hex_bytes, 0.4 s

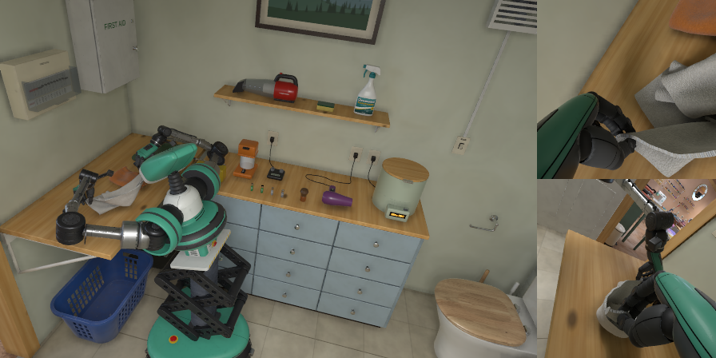R -525 967 1561, -11 99 -13, -64 -17 -75, 0, tips 17 46 121, 20 58 126, 4 53 124, -12 51 122, -28 53 109. L -759 1086 1422, 3 100 -3, 71 -4 -70, 0, tips 16 -44 122, 21 -58 124, 4 -56 124, -13 -53 122, -27 -55 110. Base. Camera 2011, 5 52 85, 99 -10 0

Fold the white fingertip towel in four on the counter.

8BE9237107F481F760FFF8008008008008008008008008008008008008008008007C87645E68927FC8D8FFF800800800800800800800800800800800800800800800800800800
